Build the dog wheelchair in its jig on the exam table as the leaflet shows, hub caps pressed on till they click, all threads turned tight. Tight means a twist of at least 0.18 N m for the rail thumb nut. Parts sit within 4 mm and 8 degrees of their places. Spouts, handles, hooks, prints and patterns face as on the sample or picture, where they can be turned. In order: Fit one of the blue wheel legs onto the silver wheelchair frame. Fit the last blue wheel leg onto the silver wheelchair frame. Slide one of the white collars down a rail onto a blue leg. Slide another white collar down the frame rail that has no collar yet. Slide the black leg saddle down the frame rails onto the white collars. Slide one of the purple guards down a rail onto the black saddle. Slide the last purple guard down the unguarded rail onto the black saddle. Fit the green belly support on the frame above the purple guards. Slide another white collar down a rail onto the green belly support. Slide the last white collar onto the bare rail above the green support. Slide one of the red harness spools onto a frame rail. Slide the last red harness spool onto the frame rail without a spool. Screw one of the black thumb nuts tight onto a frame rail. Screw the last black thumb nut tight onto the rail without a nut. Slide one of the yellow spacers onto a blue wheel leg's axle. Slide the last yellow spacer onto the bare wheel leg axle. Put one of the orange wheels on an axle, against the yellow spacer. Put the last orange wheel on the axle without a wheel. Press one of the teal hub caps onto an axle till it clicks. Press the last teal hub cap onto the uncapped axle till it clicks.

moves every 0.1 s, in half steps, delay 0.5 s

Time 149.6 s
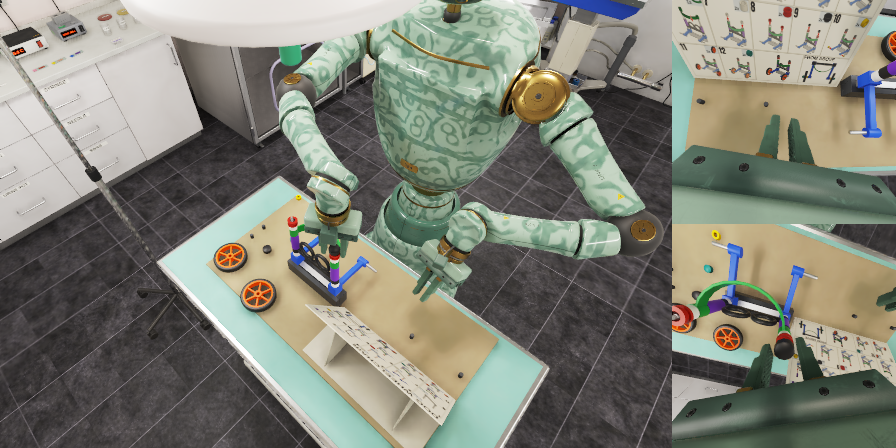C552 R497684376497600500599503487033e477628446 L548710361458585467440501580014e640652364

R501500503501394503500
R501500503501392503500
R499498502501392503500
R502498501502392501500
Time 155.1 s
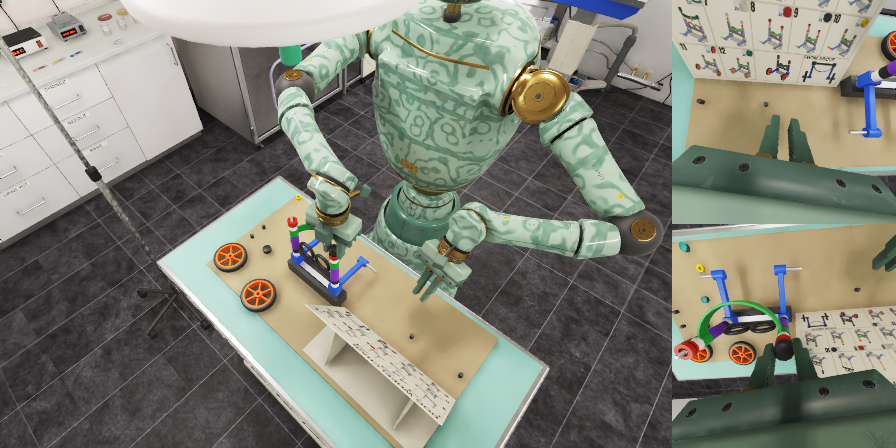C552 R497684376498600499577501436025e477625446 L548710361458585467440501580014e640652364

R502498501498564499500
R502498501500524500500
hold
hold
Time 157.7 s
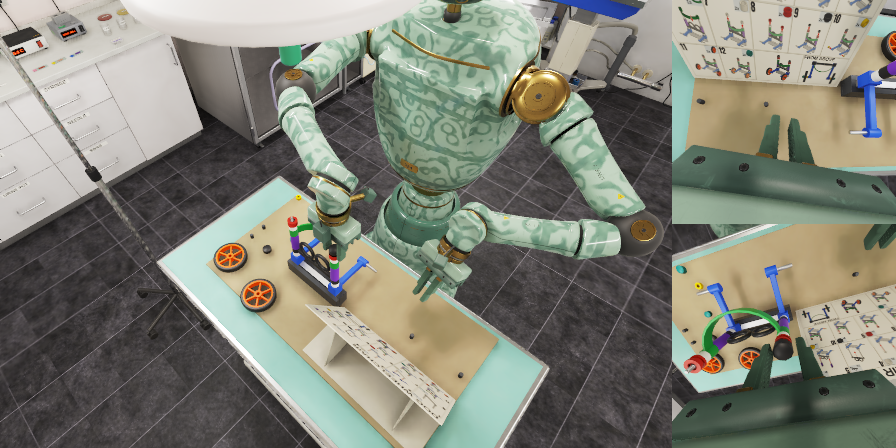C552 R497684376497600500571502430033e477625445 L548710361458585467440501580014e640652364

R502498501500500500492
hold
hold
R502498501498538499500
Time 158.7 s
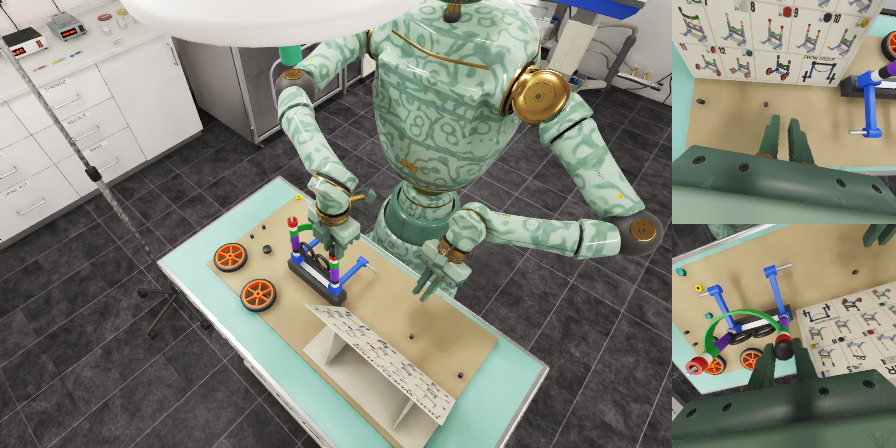C552 R497684376497600499564502423025e477625446 L548710361458585467440501580014e640652364

hold
R503498499500506500500
hold
hold
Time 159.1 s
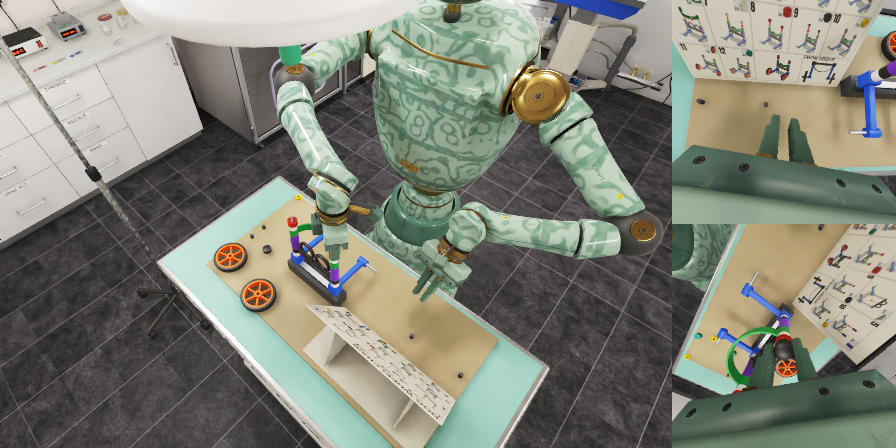C552 R496684376497600500504500400025e477621445 L548710361458585467440501580014e640652364

R502498501500502500510
hold
R502500501
hold
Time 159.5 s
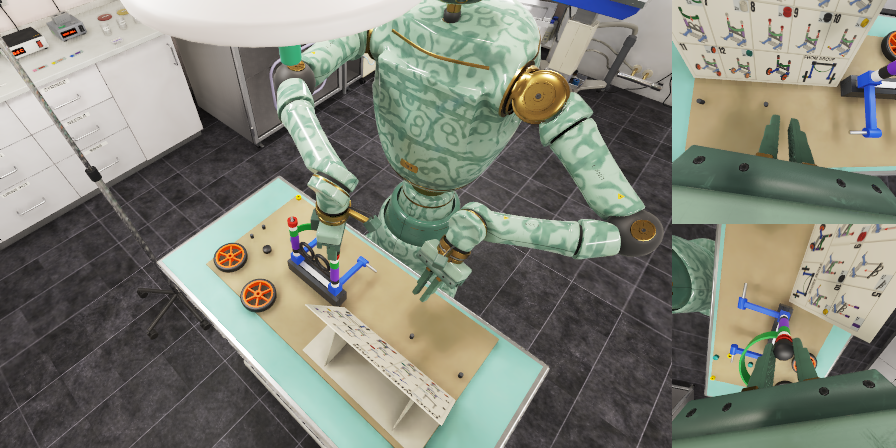C552 R496684376497600500481499402025e477620445 L548710361458585467440501580014e640652364

hold
hold
R500496500500454500500
R500492500502410501500
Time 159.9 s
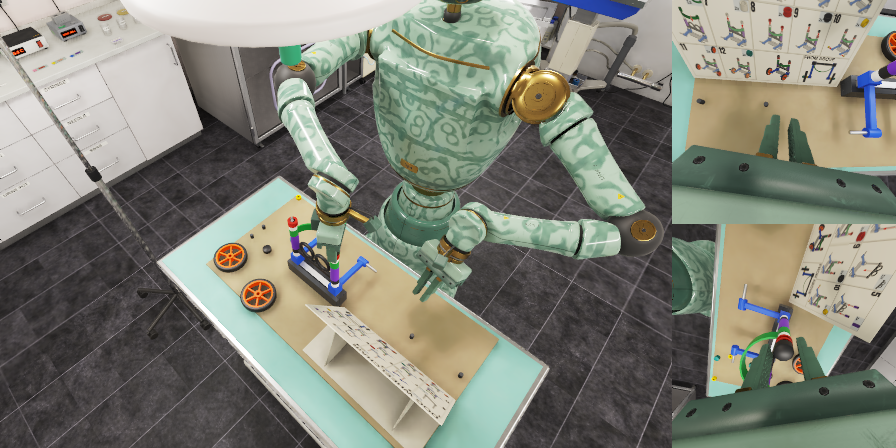C552 R497684376497600500480499402035e478619445 L548710361458585467440501580014e640652364

R499492502502392501500
R500490500501390503500
R500492500501388503500
R502492501502388501500
R502492501502388501500
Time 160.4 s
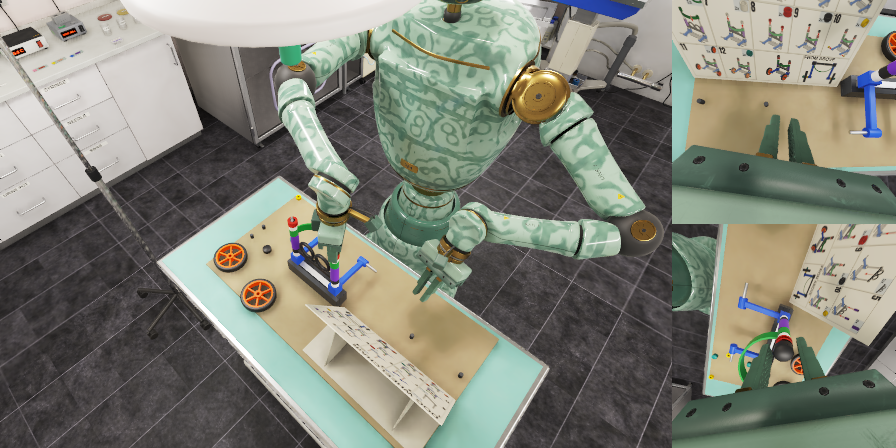C552 R497684376497600500492499400035e478620445 L548710361458585467440501580014e640652364

R500490500501390503500
R502492501501390503500
R502492501501390503500
R502492501501388503500
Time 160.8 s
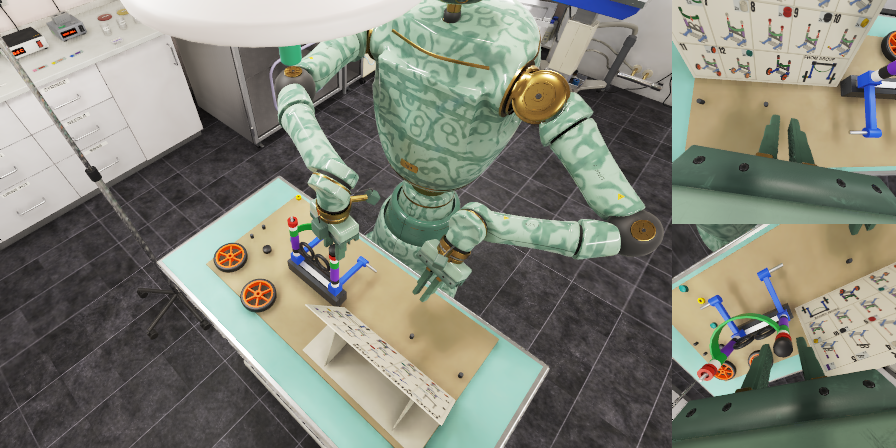C552 R497682376497600499567502425035e477624446 L548710361458585467440501580014e640652364

R502490501503388503500
R502490501504390501500
R502490501502388501500
R501492503501388503500
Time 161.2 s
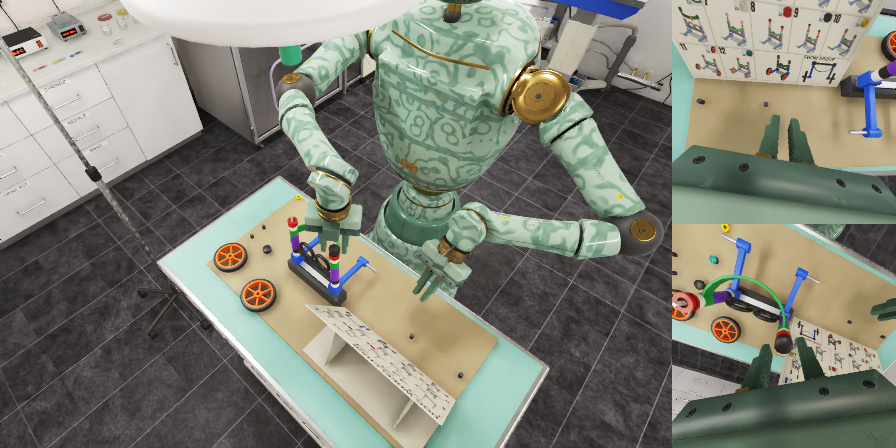C552 R497680376497600499600503498035e477628446 L548710361458585467440501580014e640652364

R501492503501390503500
R502492501501390503500
R502492501502388501500
R499490502502388501500
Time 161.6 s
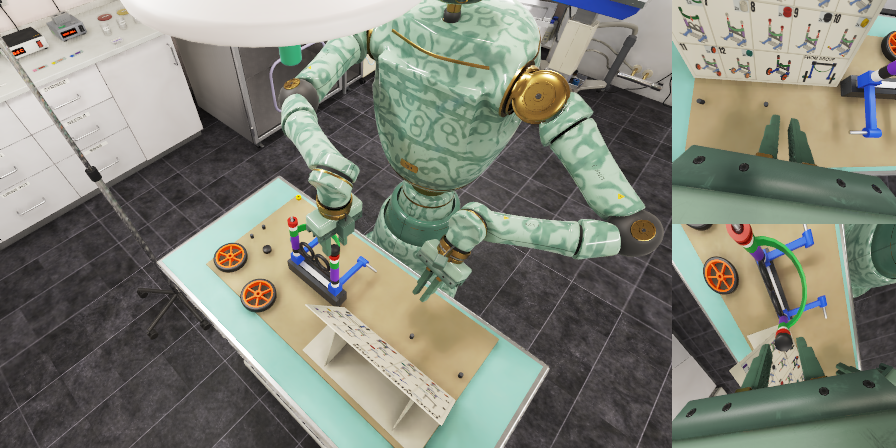C552 R497679376497600500570502571035e479631445 L548710361458585467440501580014e640652364

R499490502501390503500
R501492503501390503500
R501492503501396503500
R499494502502434501500
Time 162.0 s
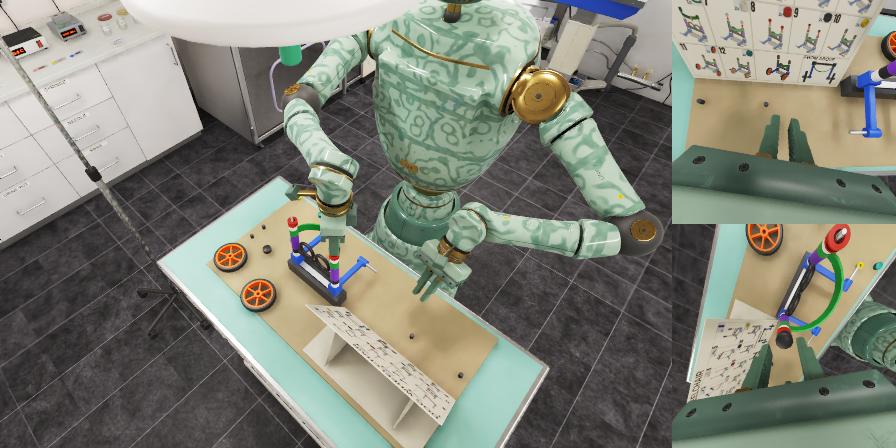C552 R498677376497600499495501600035e480634445 L548710361458585467440501580014e640652364

R500498500500476500500
hold
hold
R478496507499500497503
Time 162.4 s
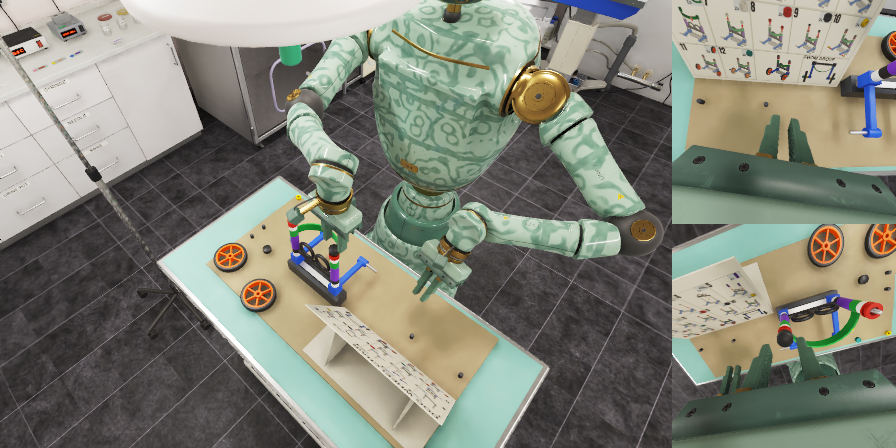C552 R498675376497600499424498565035e481637445 L548710361458585467440501580014e640652364

R455496513
R433506520498500495500
R425518524496502492500
R424540527496502492500
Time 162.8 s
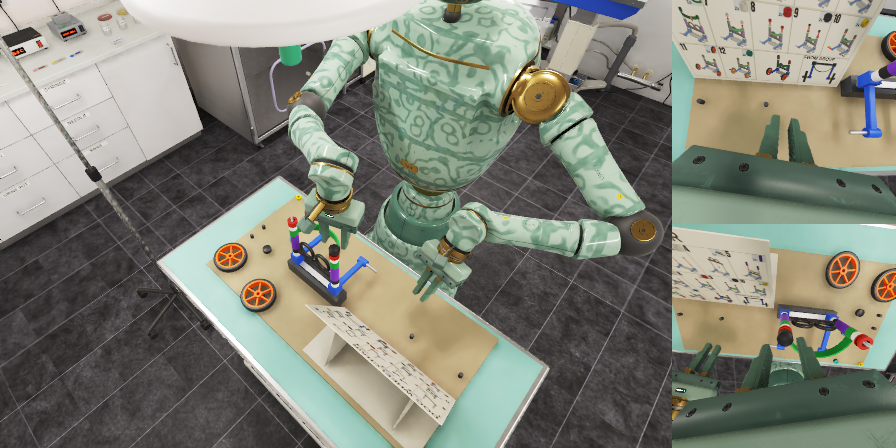C552 R498675376497600499408498540035e482638444 L548710361458585467440501580014e640652364

R426558526498500493500
R432570528500500496500
R436574528499500497500
R434574529499500497500
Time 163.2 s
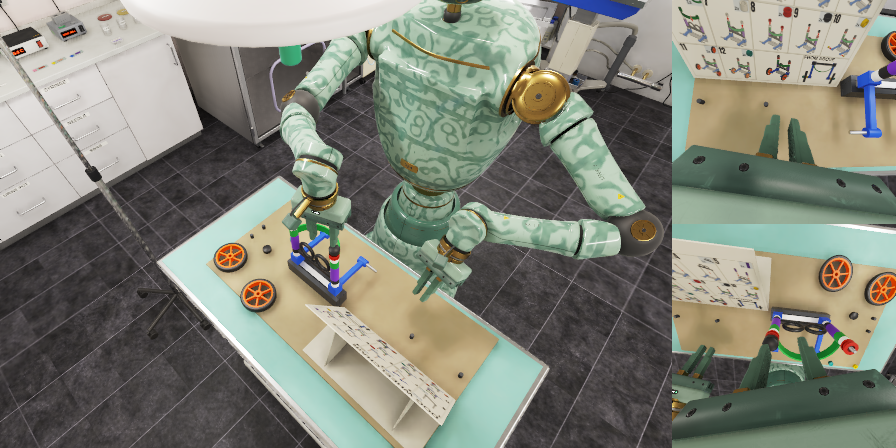C552 R489675378499600498408500540038e477639448 L548710361458585467440501580014e640652364

R429568531
R425560536501500503500
R425556542
R434556552502498505500
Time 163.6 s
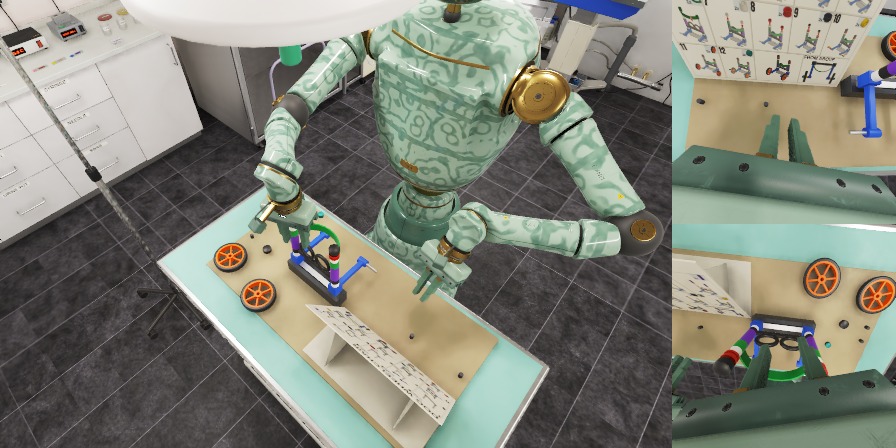C552 R474686384505600497409506540038e471648456 L548710361458585467440501580014e640652364

R445560563502498505500
R464566570504500506500
R480566571504500508500
R495564564
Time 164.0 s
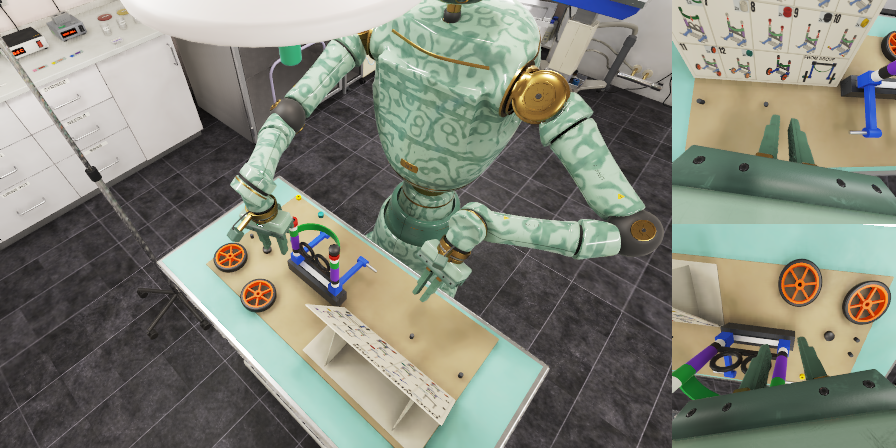C552 R459701391506600498409506540038e467655463 L548710361458585467440501580014e640652364

R501558554502500505500
R503552533
R503546516
R502528505
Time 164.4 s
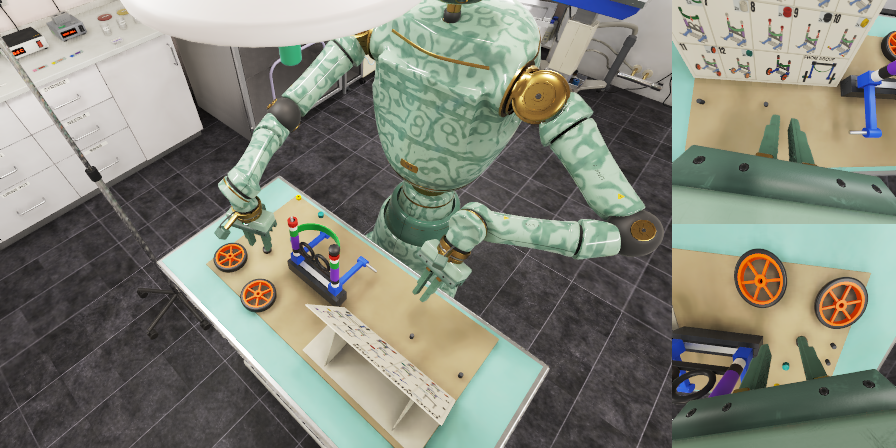C552 R447714404503600500408503539038e463662474 L548710361458585467440501580014e640652364

R501512503
hold
hold
hold
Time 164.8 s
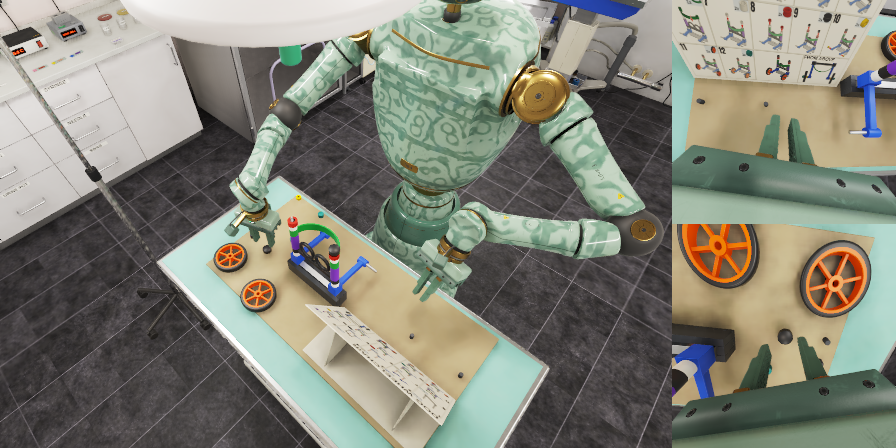C552 R447727415499600501408499539038e463669484 L548710361458585467440501580014e640652364

hold
hold
R501498498
hold
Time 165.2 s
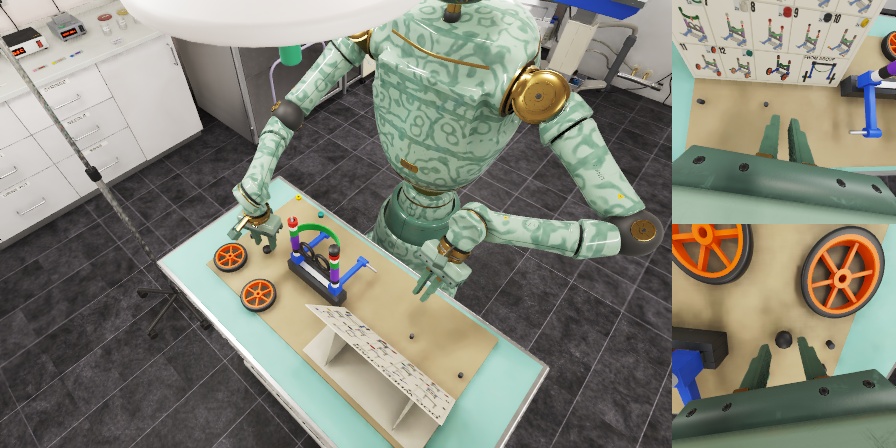C552 R447731415499600502408499539038e464670485 L548710361458585467440501580014e640652364

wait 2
R501512503
R501524503
R502530501
R500526500
R502516501
R501508503
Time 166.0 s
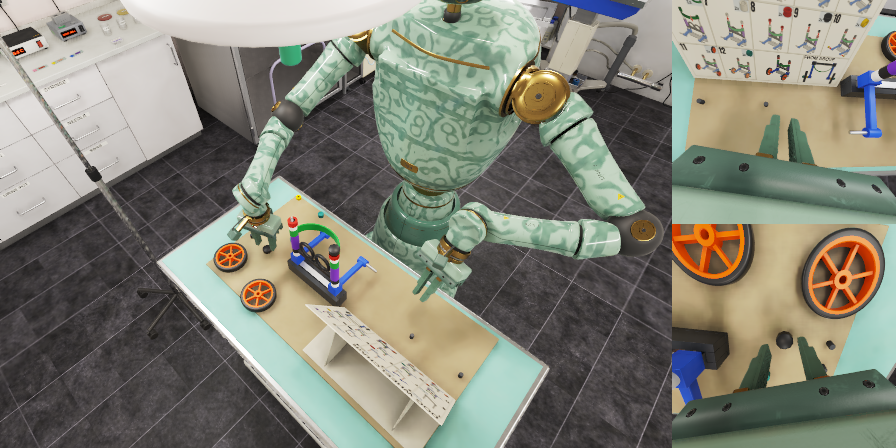C552 R447731415499600502408499539038e464670485 L548710361458585467440501580014e640652364

hold
R500500500
hold
R500498500500500500462
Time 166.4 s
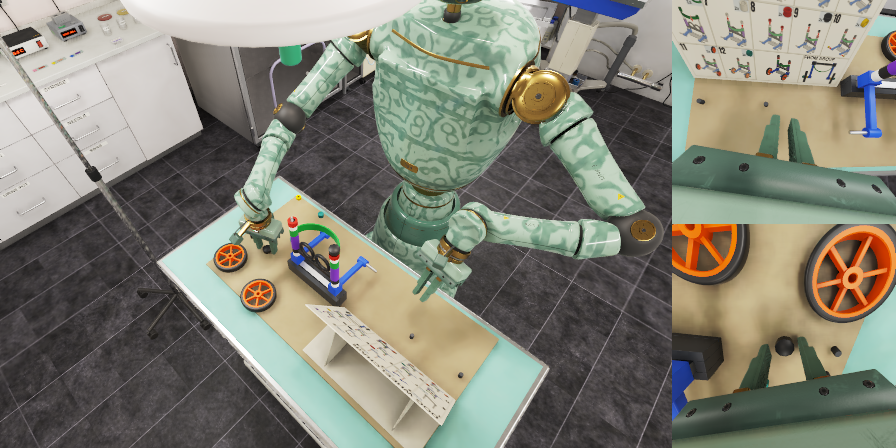C552 R447736415499600502408499539038e466672484 L548710361458585467440501580014e640652364

hold
hold
hold
hold
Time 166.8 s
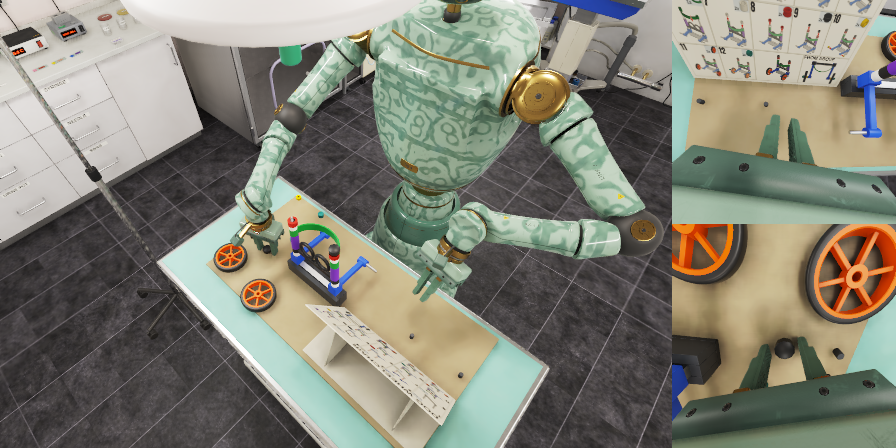C552 R447737415499600502408499539038e466672484 L548710361458585467440501580014e640652364

hold
R502474501
R504446501500496500500
R510426502500486500500
R520418503500474500500
R529414502500466500500
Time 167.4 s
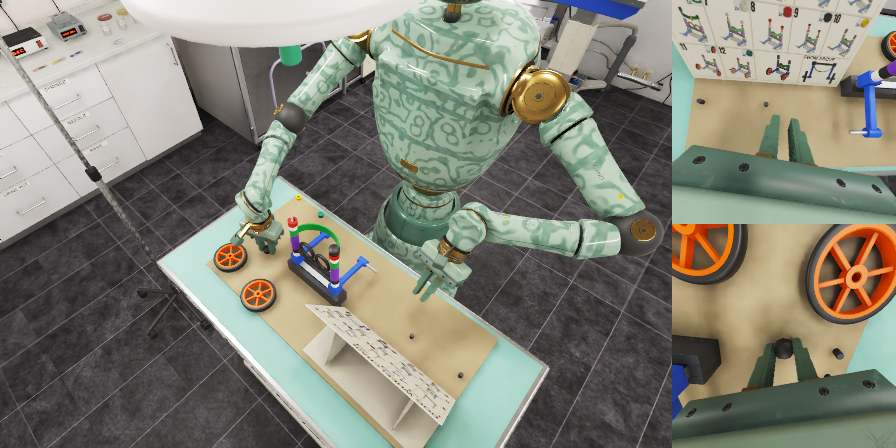C552 R447737415499600502408499539025e466672484 L548710361458585467440501580014e640652364

R533412502500462500500
R536410496500462500500
R535408492500462500500
R535404487500460500500
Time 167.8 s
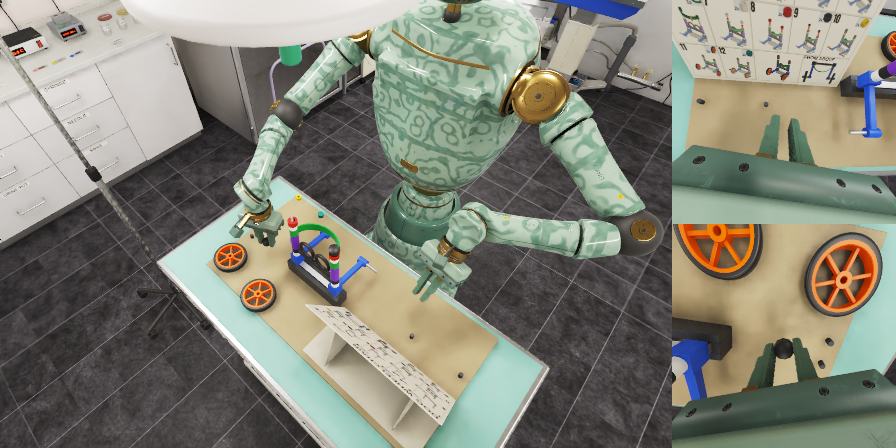C552 R449726416499600501405498533025e463670486 L548710361458585467440501580014e640652364

R534400483500460500500
R534398478500460500500
R533402474502460501500
R533418469502462501500
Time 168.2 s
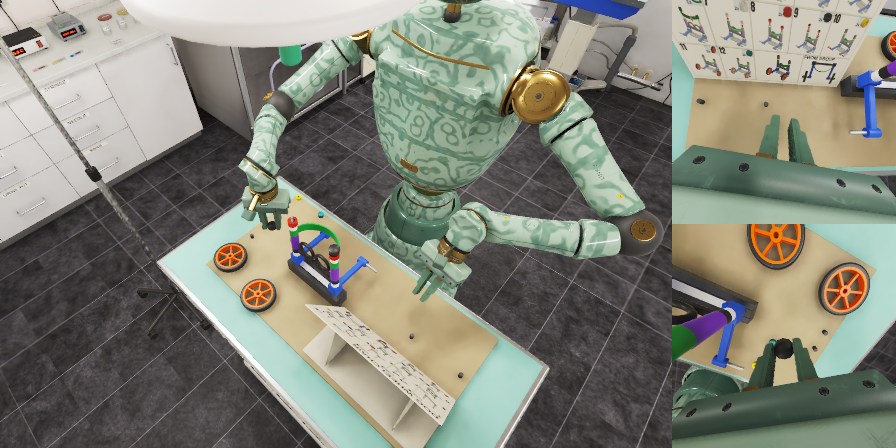C552 R455707415498600500400498506025e459665487 L548710361458585467440501580014e640652364

R532434465500466500500
R532460465500470500500e510464461
R531482469500474500500
R524504475500480500500
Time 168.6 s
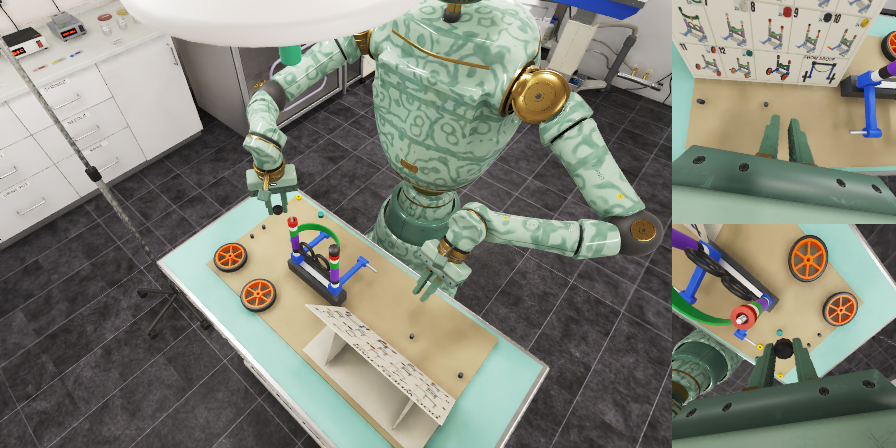C552 R462687411497600499403497477025e454653481 L548710361458585467440501580014e640652364

R515516482500486500500
R507516492
R503510497
hold
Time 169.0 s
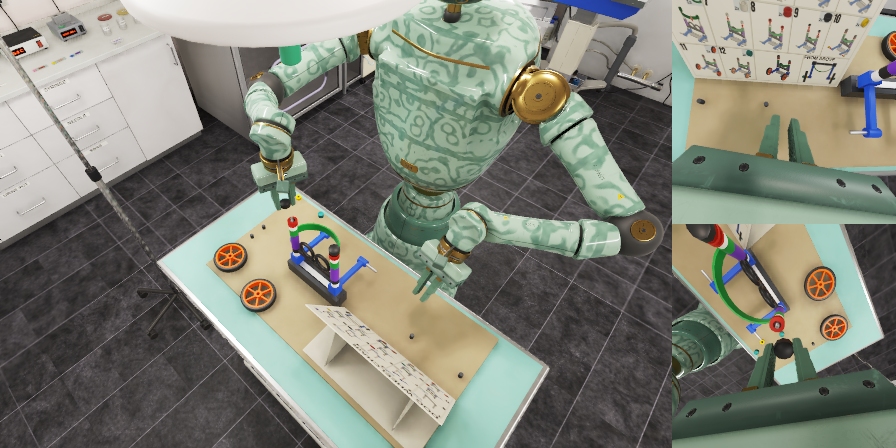C552 R469675404497600500411497454025e455642472 L548710361458585467440501580014e640652364

hold
R499500502
hold
hold
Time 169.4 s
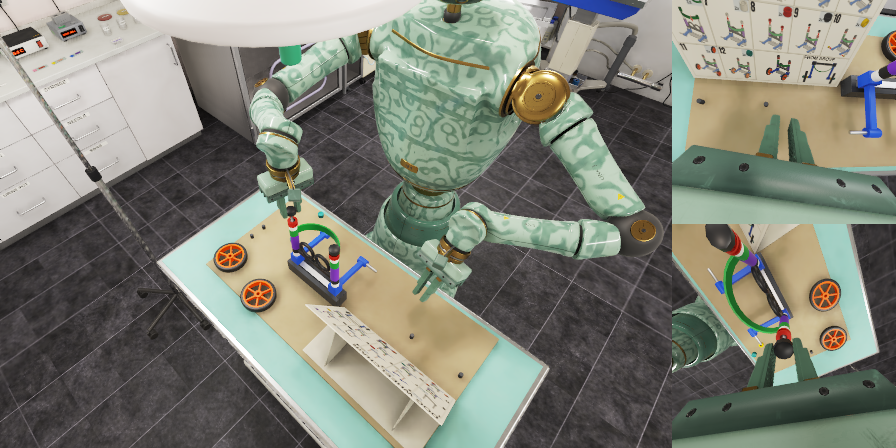C552 R472678400497600500415498447025e458644468 L548710361458585467440501580014e640652364

hold
R502510501
R499520502
R499522502499498502500
R500520500
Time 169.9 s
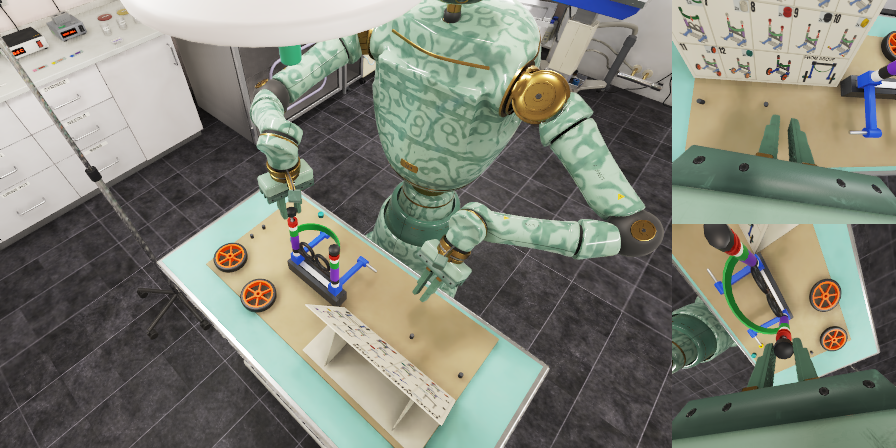C552 R472678400497600500415498447025e458644468 L548710361458585467440501580014e640652364

hold
hold
R502502501
hold
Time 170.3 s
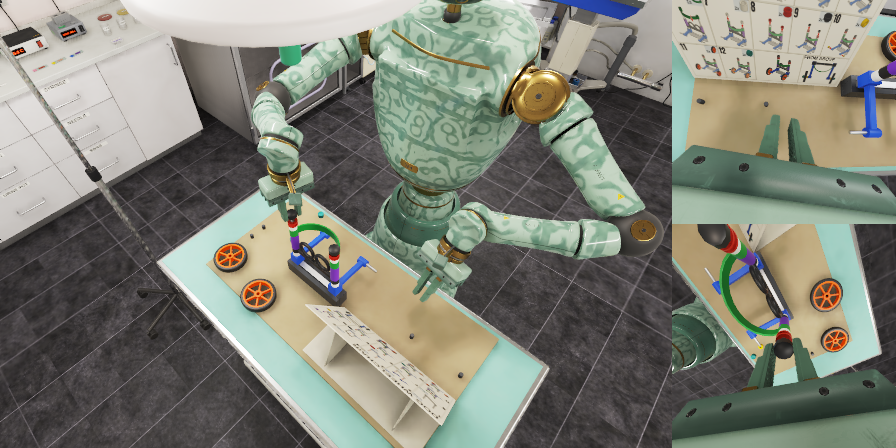C552 R472681400497600500415498447025e459646468 L548710361458585467440501580014e640652364

R502502501498508499500
R502502501498544499500
R502502501499582497500
R503502499497600497500e490482503
R503502499496606499500
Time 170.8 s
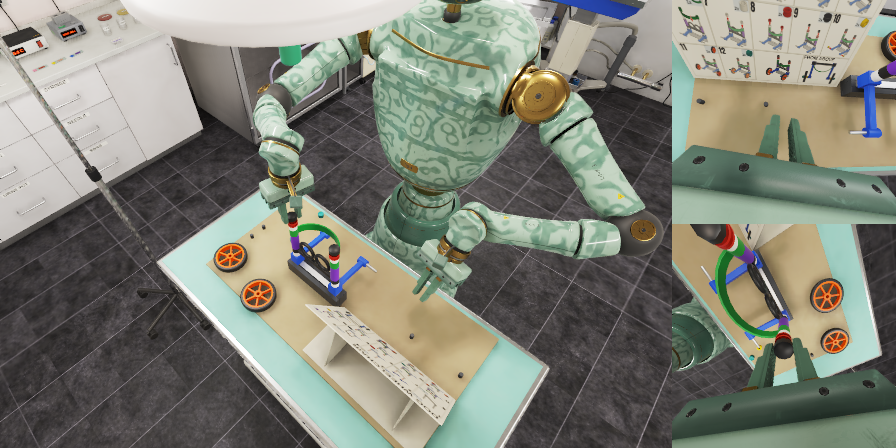C552 R471683400497600499416497446025e459648469 L548710361458585467440501580014e640652364

R503502499496606499500
R503502499497606497500
R503502499497606497500
R501502498497606497500
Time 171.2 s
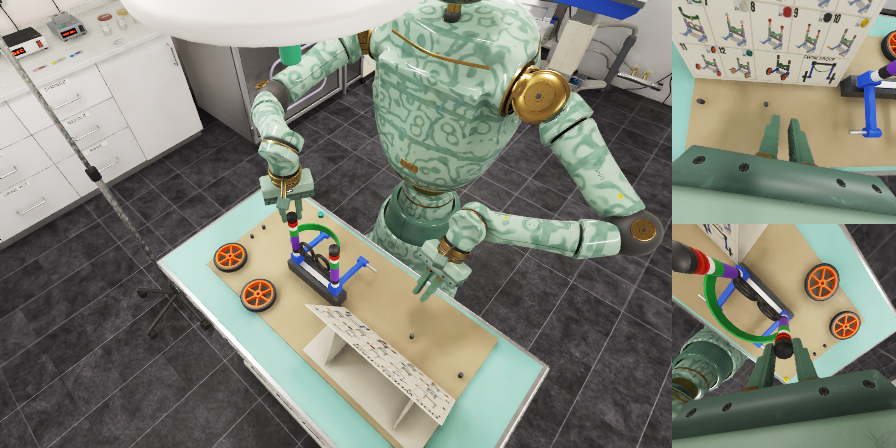C552 R472683400497600500402497483025e458646469 L548710361458585467440501580014e640652364

R501502498497606497500e495482502
R501502498496606499500
R501502498496606499500
R501502498496608499500
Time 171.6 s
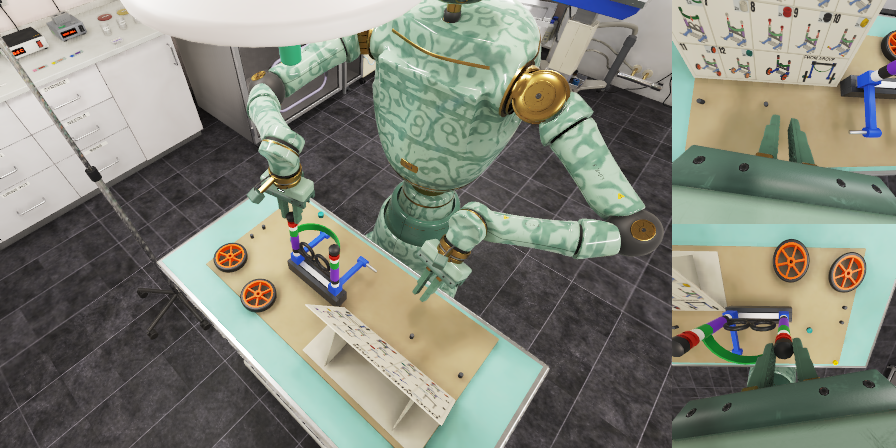C552 R472683401497600500418498557025e456640470 L548710361458585467440501580014e640652364

R501502498496608499500
R501502498496606499500
R501502498496606499500
R498502499496606499500
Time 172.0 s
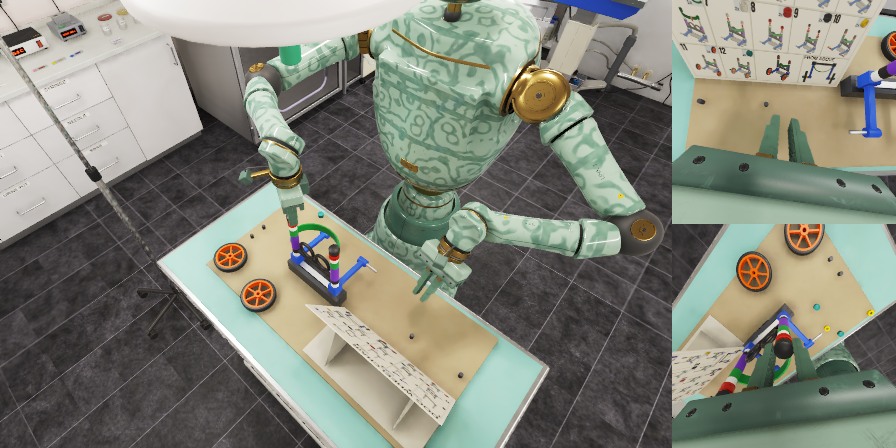C552 R472683400497600500480499598025e455635470 L548710361458585467440501580014e640651364

R498502499496606499500
R498500499496606500500
R500500500496606500500
R498500499496608500500
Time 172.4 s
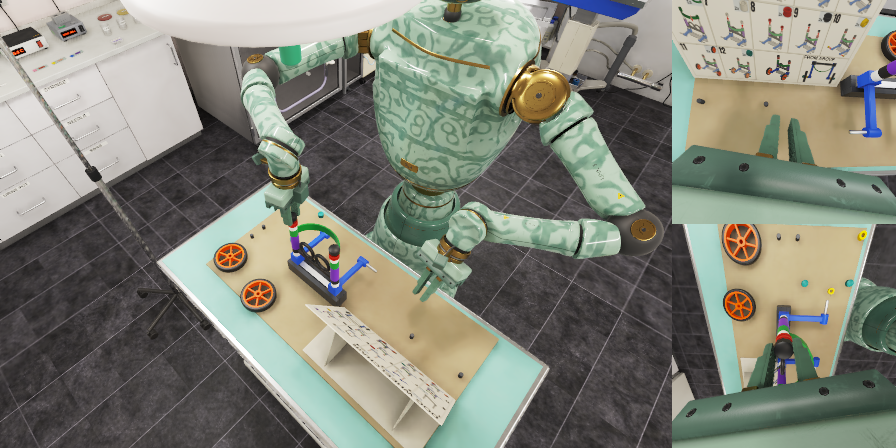C552 R472683400497600500554501584025e454629470 L548710361458585467440501580014e640652364

R498500499496606499500
R500500500498606499500
R499500502498604499500
R499500502498604499500
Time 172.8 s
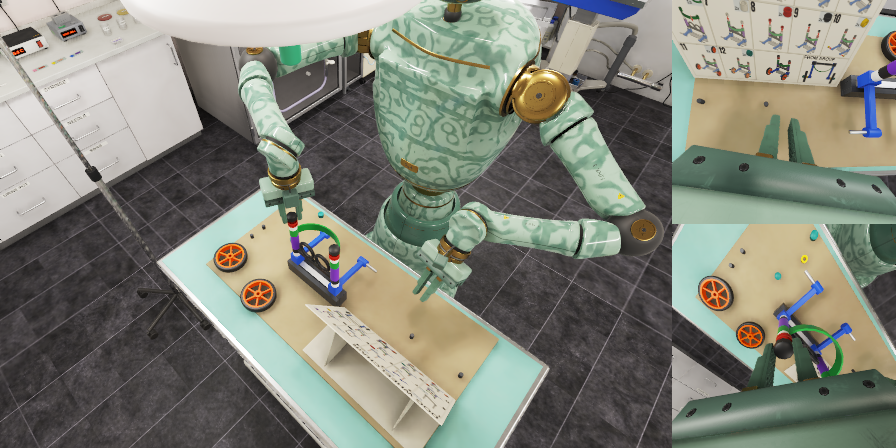C552 R471683400498600500598502522025e453624470 L548710361458585467440501580014e640652364

R499500502498604499500
R500500500498604499500
R500500500498606499500
R502500501498604499500
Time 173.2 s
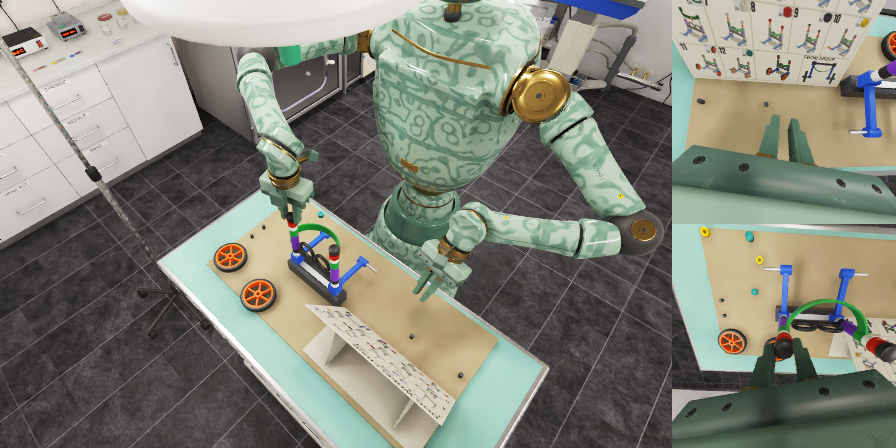C552 R471683400498600500585502447025e453618470 L548710361458585467440501580014e640652364

R502500501496604499500
R502500501496598499500
R500500500498562499500
hold
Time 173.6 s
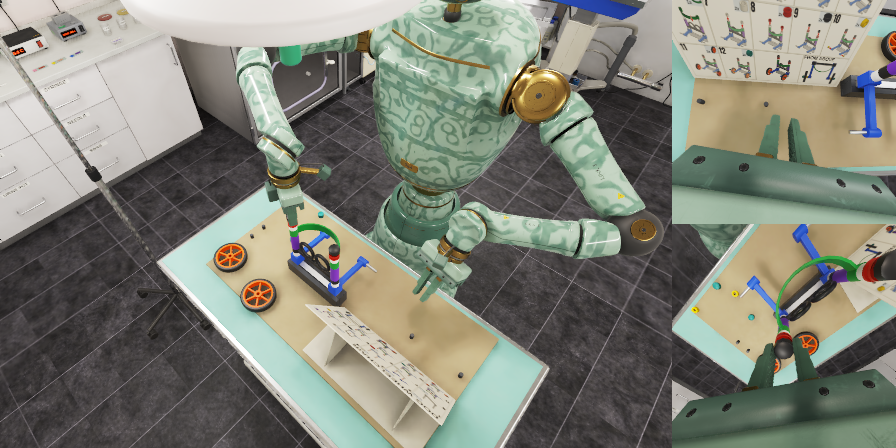C552 R471683401497600500523500403025e454612469 L548710361458585467440501580014e640652364

hold
hold
R500500500498502499510
R502500501498502499509
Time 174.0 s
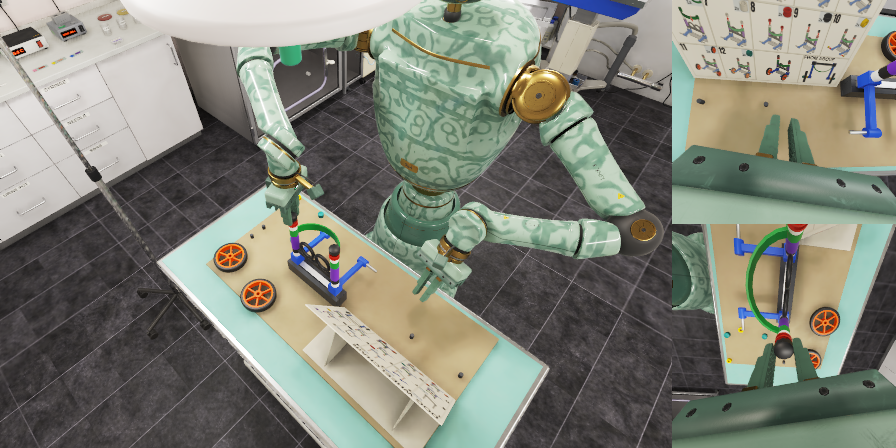C552 R471683401497600500454498411025e456606468 L548710361458585467440501580014e640652364

hold
hold
hold
hold
R500500500501454503500
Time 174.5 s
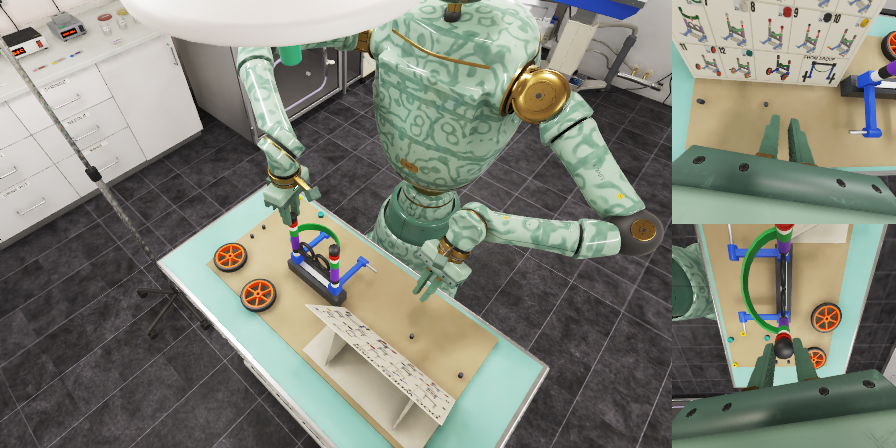C552 R471683401498600499450498413035e456606468 L548710361458585467440501580014e640652364

R500500500501408503500
R500500500501390503500
R498500499503390503500
R500500500503390503500
R500498500501390503500
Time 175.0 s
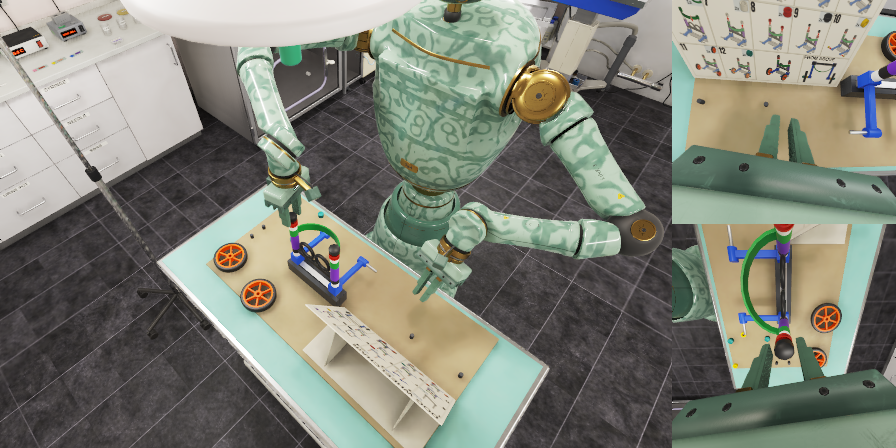C552 R471683401498600499450498414034e456606468 L548710361458585467440501580014e640652364

R502498501501388503500
R502500501503390503500
R500500500503390503500
R500500500502388501500
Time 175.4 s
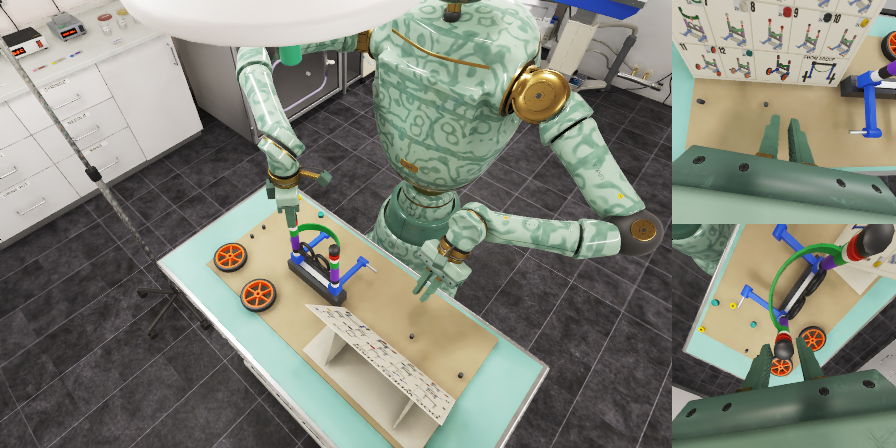C552 R471683401497600499520500402034e454612469 L548710361458585467440501580014e640652364

R502500501502390501500
R502500501501390503500
R502500501501388503500
R502500501503388503500
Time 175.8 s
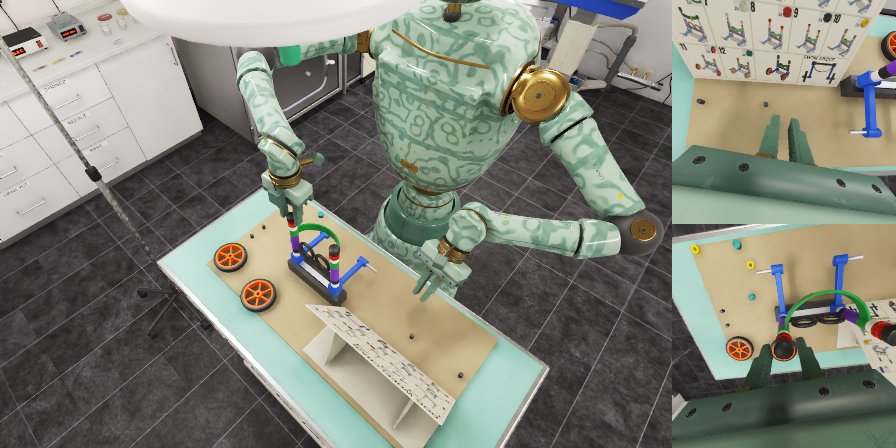C552 R471683400497600499585502448034e453618470 L548710361458585467440501580014e640652364

R502498501501390503500
R502498501501390503500
R501500503501390503500
R502500501501390503500
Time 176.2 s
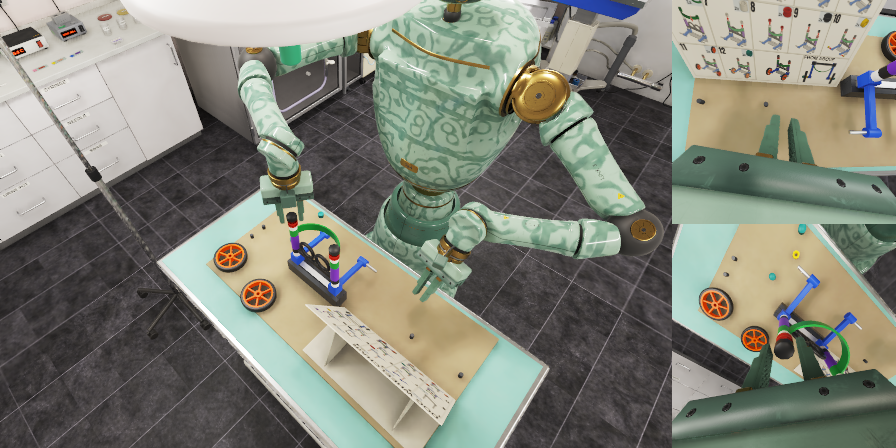C552 R471683400498600499596503526034e453624470 L548710361458585467440501580014e640652364

R502500501501390503500e507534498
R502500501501388503500
R501500503501388503500
R499500502501388503500
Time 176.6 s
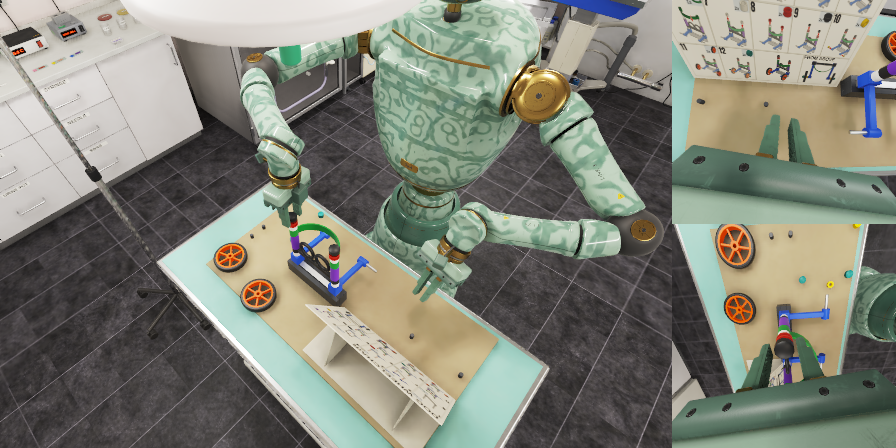C552 R472683400498600499546502589034e453630470 L548710361458585467440501580014e640652364

R499500502501390503500
R499500502501390503500
R502498501501390503500
R500498500501390503500e513530494
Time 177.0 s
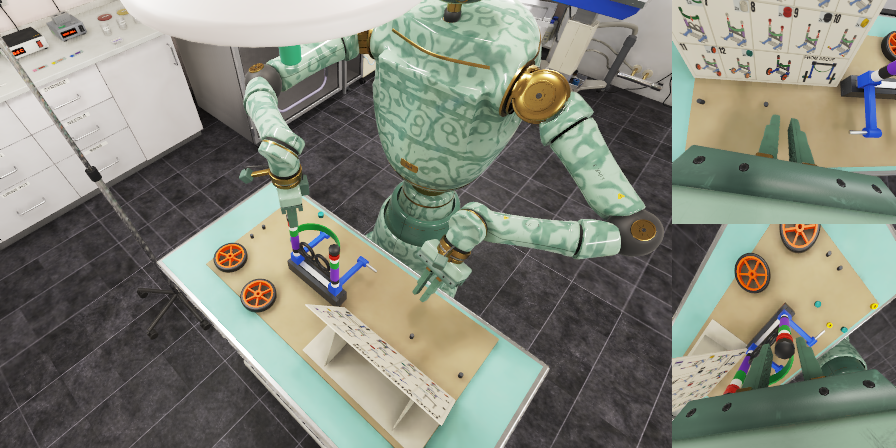C552 R472683400498600499468500595034e455636470 L548710361458585467440501580014e640652364

R499500502501390503500
R499500502503390503500
R500498500501390503500
R500500500502396501500e517528494
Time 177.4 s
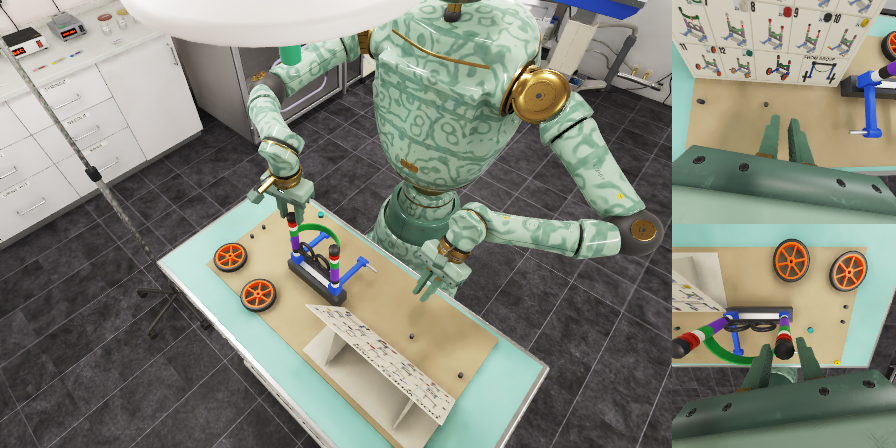C552 R472683400497600499408498540034e456642470 L548710361458585467440501580014e640652364

R499500502502434501500
hold
R502498501499496502500
hold
